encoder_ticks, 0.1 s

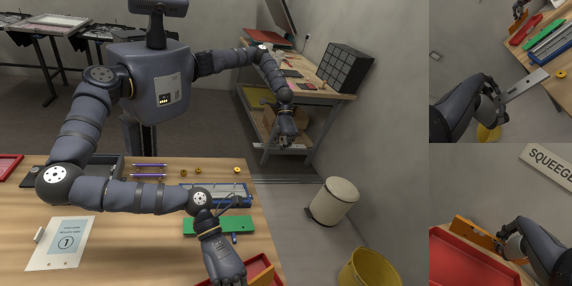R joints 68 46 -79 92 8 -65 86, 712 -286 110, 48 -14 -86, 81 -31 50, 2, tips 15 38 124, 24 54 125, 6 56 125, -10 43 56, -22 42 51. L joints 112 74 -123 112 98 -31 -9, 519 275 122, 11 -10 -99, -74 65 -15, 13, tips 17 -27 107, 18 -66 107, 7 -45 63, -10 -43 56, -22 -42 51. Torso joints 701. Base. Camera 733 -495 670, -46 64 -61, 74 66 13
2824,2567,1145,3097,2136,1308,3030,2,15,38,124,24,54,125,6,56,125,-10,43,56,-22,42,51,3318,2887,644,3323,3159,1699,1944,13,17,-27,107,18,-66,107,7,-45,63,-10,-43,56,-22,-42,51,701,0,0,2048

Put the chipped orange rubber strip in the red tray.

2824,2567,1146,3098,2135,1304,3031,0,20,64,112,21,42,120,5,47,120,-10,43,56,-21,42,51,3319,2888,645,3324,3159,1699,1945,0,18,-39,102,20,-55,102,7,-45,63,-11,-43,55,-21,-41,52,701,0,0,2048
